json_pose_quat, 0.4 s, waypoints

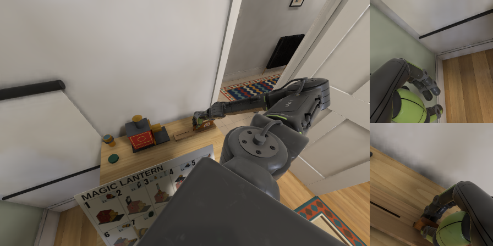R 333 -519 835, 8 17 -98, 87 -49 -1, 2, tips 16 36 124, 24 54 125, 8 53 125, -10 41 58, -21 40 53. L 444 427 985, -17 1 -98, -98 9 17, 13, tips 15 -33 124, 24 -61 125, 6 -60 125, -10 -40 66, -22 -39 60. Base. Head -52 47. Camera 83 -77 1414, 41 -53 -74, -79 -61 0
{"right": {"position": [0.333, -0.519, 0.835], "rotation": [0.053, -0.860, -0.501, -0.078], "gripper": 0.002, "thumb": [0.016, 0.036, 0.124], "index": [0.024, 0.054, 0.125], "middle": [0.008, 0.053, 0.125], "ring": [-0.010, 0.041, 0.058], "little": [-0.021, 0.040, 0.053]}, "left": {"position": [0.444, 0.427, 0.985], "rotation": [0.061, 0.670, -0.737, -0.062], "gripper": 0.013, "thumb": [0.015, -0.033, 0.124], "index": [0.024, -0.061, 0.125], "middle": [0.006, -0.060, 0.125], "ring": [-0.010, -0.040, 0.066], "little": [-0.022, -0.039, 0.060]}, "base": [0.000, 0.000, 0.000], "head": [-0.915, 0.820]}

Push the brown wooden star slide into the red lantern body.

{"right": {"position": [0.333, -0.517, 0.864], "rotation": [0.055, -0.858, -0.505, -0.078], "gripper": 0.000, "thumb": [0.018, 0.061, 0.113], "index": [0.021, 0.042, 0.119], "middle": [0.005, 0.041, 0.118], "ring": [-0.011, 0.042, 0.056], "little": [-0.021, 0.041, 0.052]}, "left": {"rotation": [0.061, 0.670, -0.737, -0.063], "little": [-0.021, -0.039, 0.060]}}
